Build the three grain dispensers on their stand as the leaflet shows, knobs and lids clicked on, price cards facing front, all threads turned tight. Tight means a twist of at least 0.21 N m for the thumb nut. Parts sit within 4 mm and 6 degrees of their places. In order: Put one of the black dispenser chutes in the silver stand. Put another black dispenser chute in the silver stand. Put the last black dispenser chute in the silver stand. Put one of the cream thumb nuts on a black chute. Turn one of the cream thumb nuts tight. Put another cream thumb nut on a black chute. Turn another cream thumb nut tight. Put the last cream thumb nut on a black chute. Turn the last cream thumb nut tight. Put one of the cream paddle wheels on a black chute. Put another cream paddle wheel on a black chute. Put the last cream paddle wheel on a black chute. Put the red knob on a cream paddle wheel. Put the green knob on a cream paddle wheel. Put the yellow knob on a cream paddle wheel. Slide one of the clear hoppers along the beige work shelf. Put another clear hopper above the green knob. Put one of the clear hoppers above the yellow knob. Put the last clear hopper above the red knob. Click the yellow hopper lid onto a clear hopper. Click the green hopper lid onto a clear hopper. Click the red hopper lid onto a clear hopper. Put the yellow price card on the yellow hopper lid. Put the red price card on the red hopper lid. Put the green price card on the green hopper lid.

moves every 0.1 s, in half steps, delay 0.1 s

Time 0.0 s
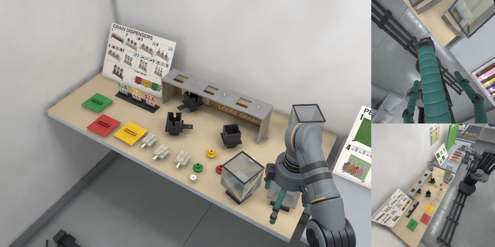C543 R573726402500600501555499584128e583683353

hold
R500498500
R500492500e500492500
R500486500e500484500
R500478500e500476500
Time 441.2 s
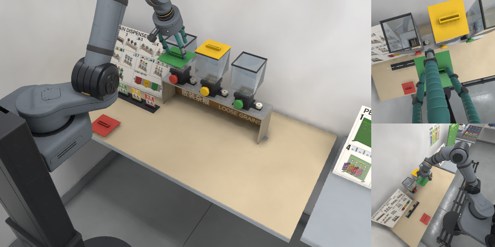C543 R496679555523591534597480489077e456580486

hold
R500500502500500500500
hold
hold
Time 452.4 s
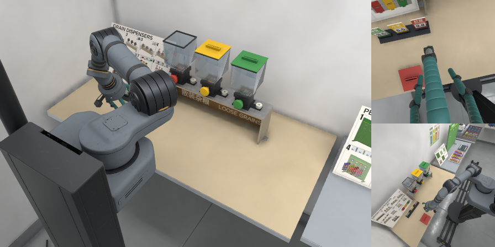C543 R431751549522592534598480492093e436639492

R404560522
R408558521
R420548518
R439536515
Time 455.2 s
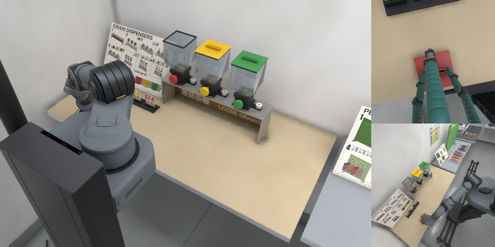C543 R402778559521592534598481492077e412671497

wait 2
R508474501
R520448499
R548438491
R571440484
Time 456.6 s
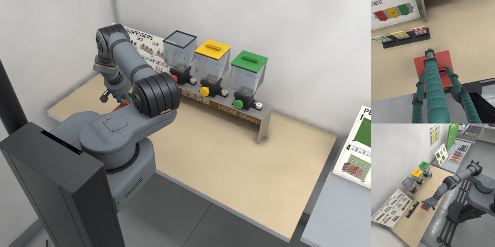C543 R442744551520591535598481492077e443634492

R586438482
R586440482498502500500
R588440483498502500500
R586440482
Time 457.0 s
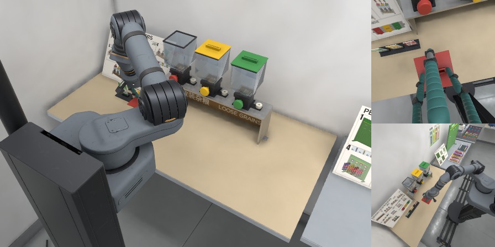C543 R460730547521591535598481491077e457620486

R586438482
R586438482
R586440482
R586440482498502498500
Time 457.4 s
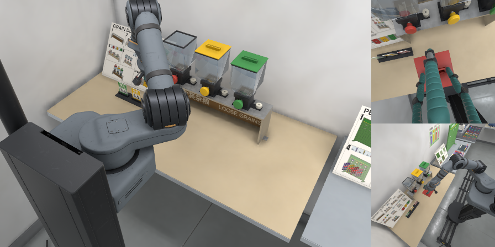C543 R479717543521591535598481491077e470606480

R586440482
R584440482498502500500
R586440482
R583440484
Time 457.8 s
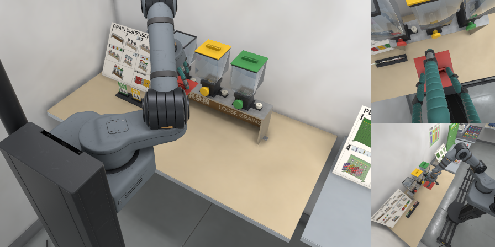C543 R498703539522591534598481491077e482595474

R583440484
R583440484
R583440484
R583440484
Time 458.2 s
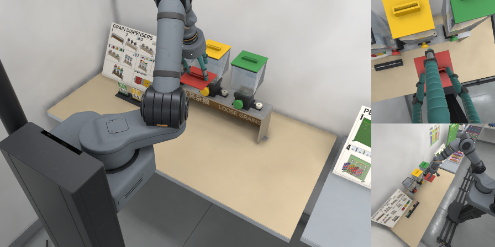C543 R516690535522591534598480490077e492585466

R581442484
R573448487
R544468492
hold
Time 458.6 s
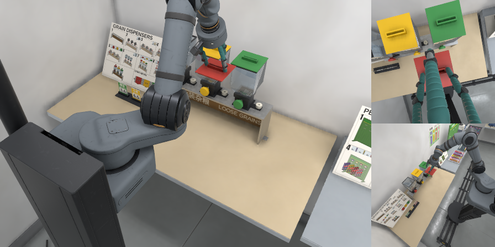C543 R533678531522591534598480490077e500581459

R500500502500502498500
R498500502
hold
B500501500
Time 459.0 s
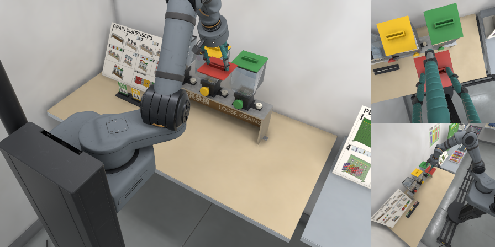C543 R533678532523591534597479489077e500580459

B500507500
B499517500
B499530500
B500542500
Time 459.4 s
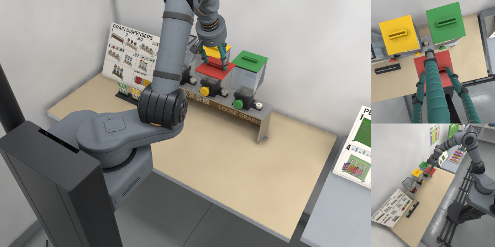C543 R530678533522591534597480489077e497580460

B500551500
B500558500
B499562500
B499563500
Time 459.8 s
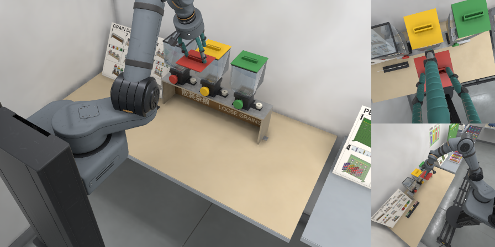C543 R510678547523591534597480490077e480580472

B500562500
B500558500
B499552500
B499544500
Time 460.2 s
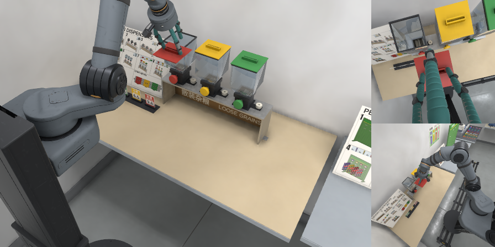C543 R487678562523591534597479489077e457580487

B500534500
B500523500
B500510500
hold
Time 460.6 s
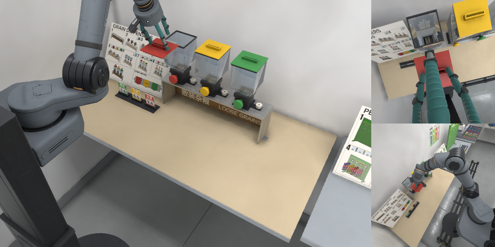C543 R475678569523591534597479489077e443580496

hold
hold
hold
hold
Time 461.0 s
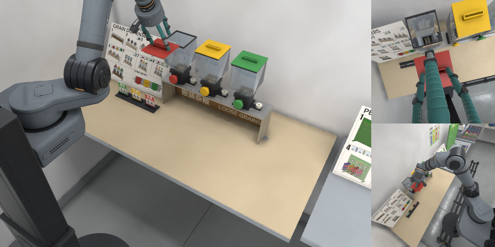C543 R477678568523591534597480489077e443580495

hold
hold
R517500525
R531500551
